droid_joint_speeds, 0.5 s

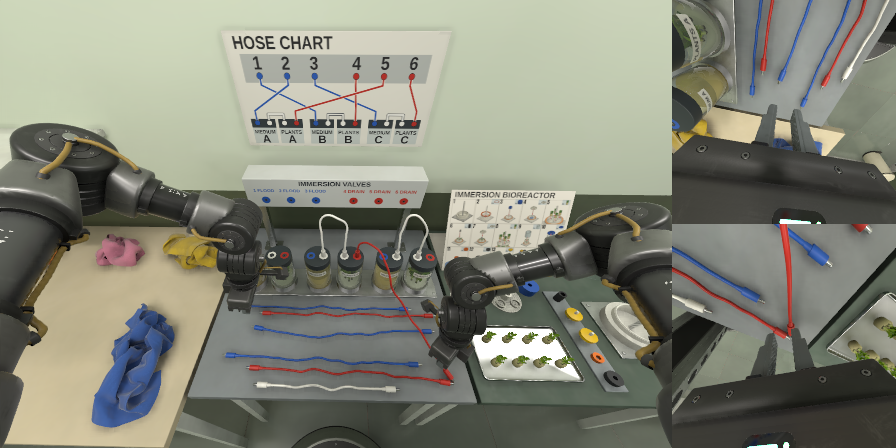R joints 79 34 -126 117 -62 -21 129, 342 -280 81, -11 -9 -99, 66 -75 0, 21. L joints 96 21 -125 113 -67 -8 89, 444 228 179, 1 17 -98, -100 1 0, 21. Torso joints 884. Base. Head 0 45. Camera 132 0 783, 71 0 -70, 0 -100 0

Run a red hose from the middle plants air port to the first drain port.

[-0.28, 0.20, 0.04, -0.18, 0.40, -0.26, -0.26, 0.81, 0.00, 0.01, 0.00, 0.00, 0.00, 0.00, -0.01, 0.81, 0.000, 0.000, 0.000, 0.000, 0.00, 0.00]
